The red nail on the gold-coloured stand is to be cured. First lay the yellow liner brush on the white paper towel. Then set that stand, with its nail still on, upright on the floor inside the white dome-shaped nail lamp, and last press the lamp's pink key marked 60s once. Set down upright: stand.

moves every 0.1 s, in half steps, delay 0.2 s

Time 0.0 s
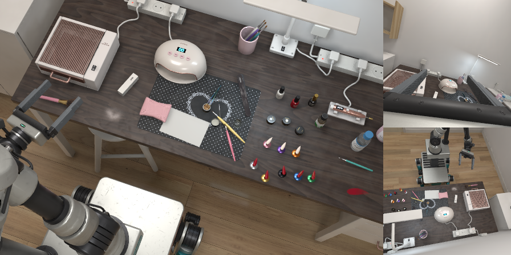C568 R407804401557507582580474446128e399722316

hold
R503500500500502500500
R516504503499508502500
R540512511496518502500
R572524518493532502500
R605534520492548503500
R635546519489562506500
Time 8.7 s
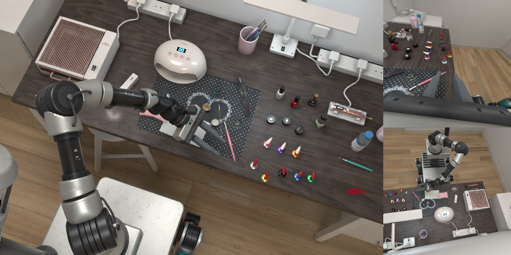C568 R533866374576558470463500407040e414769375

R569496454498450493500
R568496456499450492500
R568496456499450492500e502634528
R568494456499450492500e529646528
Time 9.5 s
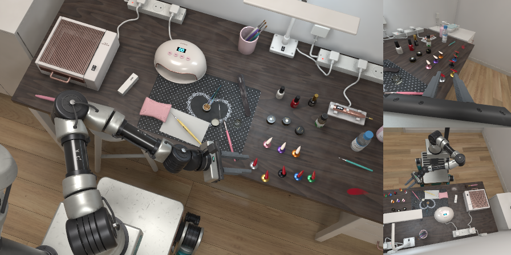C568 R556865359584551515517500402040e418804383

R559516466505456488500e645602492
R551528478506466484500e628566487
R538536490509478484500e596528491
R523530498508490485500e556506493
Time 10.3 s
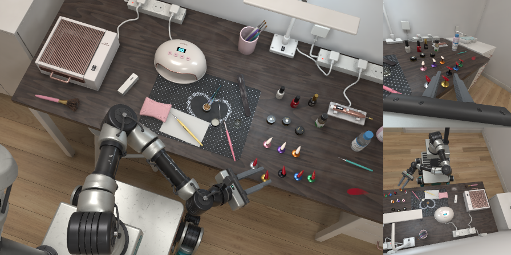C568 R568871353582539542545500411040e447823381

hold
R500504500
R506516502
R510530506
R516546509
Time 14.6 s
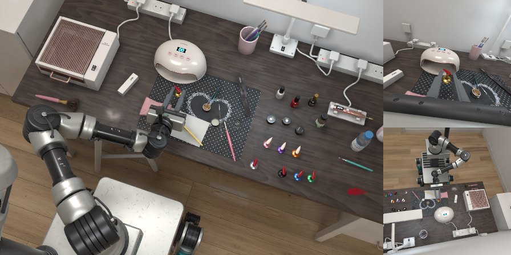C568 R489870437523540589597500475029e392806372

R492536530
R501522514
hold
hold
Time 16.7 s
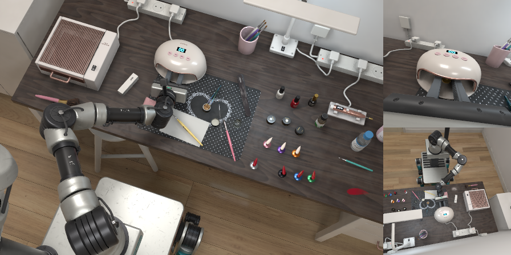C568 R492879464521539590597500478029e403812377

R499502502500500500521
hold
R499502502
hold
R501500496
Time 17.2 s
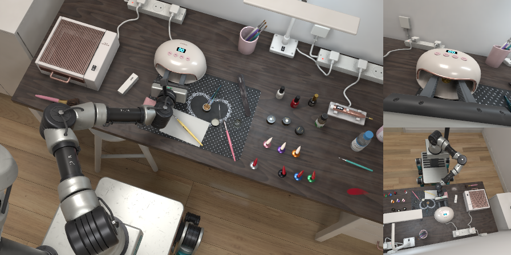C568 R492879465521539590597500478050e403812377

R498496485
R494490468
R486484446
R484480427
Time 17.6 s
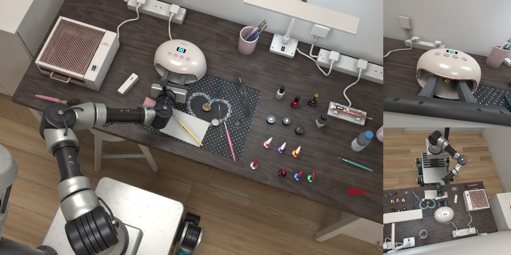C568 R492879462521539590597500478050e402811377

R483476416
R483472416
R485472429
R488474447
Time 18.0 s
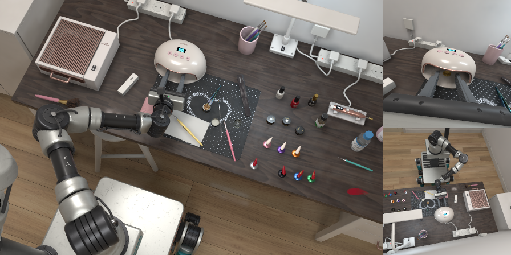C568 R489876452521539590597500478050e396809374

R492484469
hold
hold
hold
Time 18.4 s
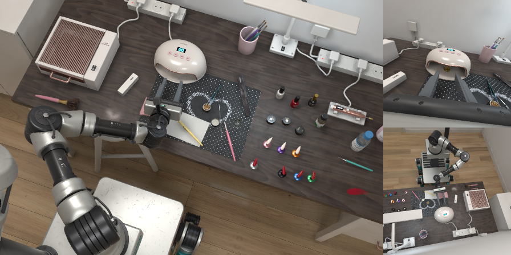C568 R487872443521539590597500478050e393807373

R500484500496500502460
R502468501492502503460
R502442504486506504460
R504426511479508506474
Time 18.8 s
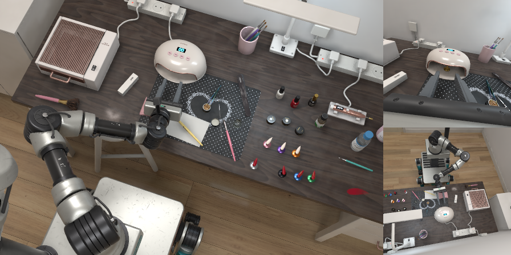C568 R487870443520541589597500478027e393805373

R509416529473510506500
R520420550471510509500
R529442573472510508500
R537464588476510506500
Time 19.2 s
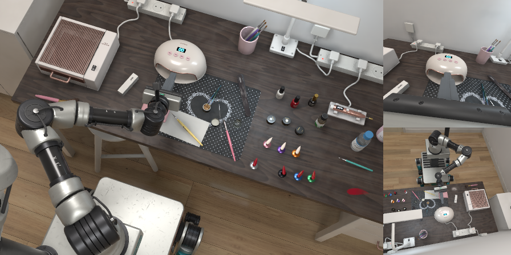C568 R488858447523553582596501473000e393787372

R536488593482508503500
R533502587487506502500
R524518564
R513526540496502502500
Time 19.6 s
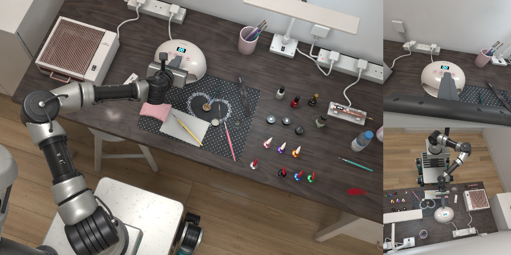C568 R494854461525563574595500468000e402778374

R505524518
hold
hold
hold
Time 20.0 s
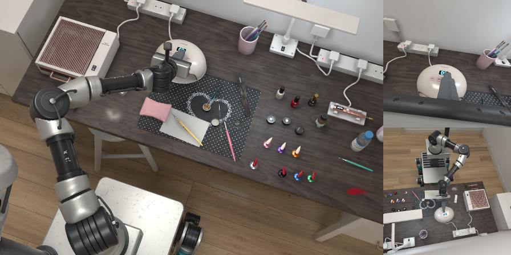C568 R496857467525564572595500467000e406780376

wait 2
R500504500
R500508500
R502510501
R502512501
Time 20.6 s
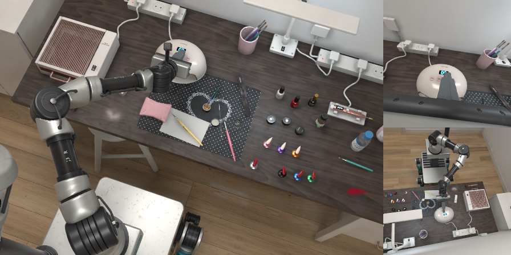C568 R496858467525564573595500467000e406781376

R500512500e500512503
R500510500e496516502
R498504499e497508500
R500498500
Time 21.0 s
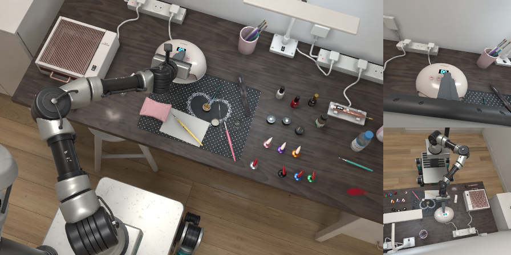C568 R496860467525564573595500467000e406782377

R500492500
R500488500
hold
hold
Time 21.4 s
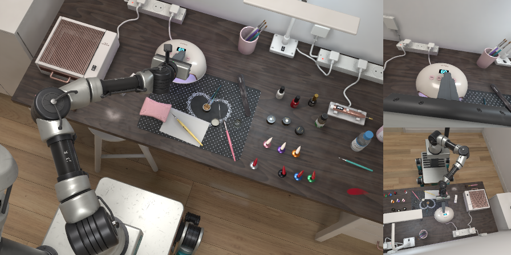C568 R496859467525564573595500468000e406782377

hold
hold
R498486493500500500540
R496470486500500500540
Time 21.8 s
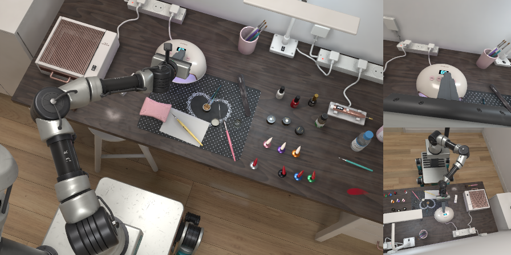C568 R496858467525564573595500467000e406781376

R488450468500500500540
R484442451500500500540
R477440438500500500540e461448466
R477446432500500500540e462452464
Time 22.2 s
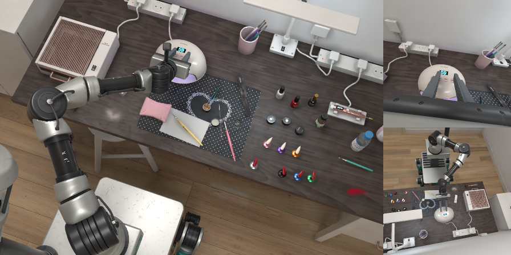C568 R495852462525564573595500467063e403776374

R481460443499500502540e468462470
R484472457499500502526
R491484476
hold
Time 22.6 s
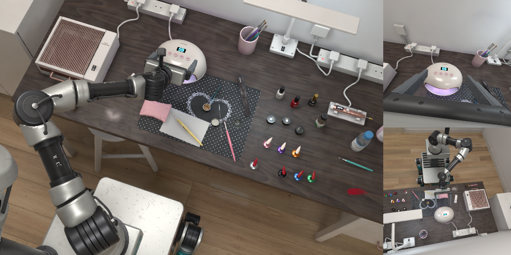C568 R491844452525564573595500467128e397769369

hold
hold
hold
R500500500
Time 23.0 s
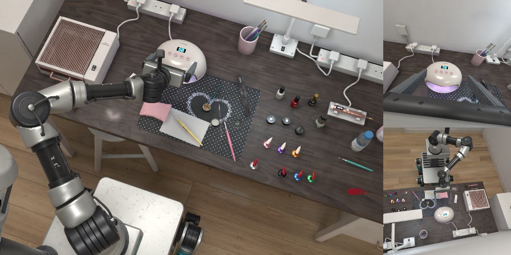C568 R491843451525564572595500467128e397768368

hold
hold
hold
hold
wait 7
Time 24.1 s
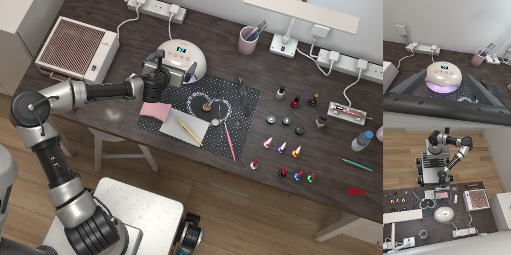C568 R491843451525564572595500467128e397768368

hold
hold
hold
hold
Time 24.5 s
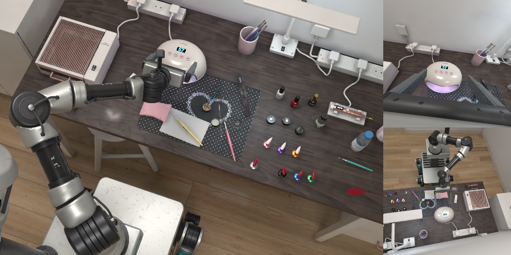C568 R491843451525564572595500467128e397768368

done
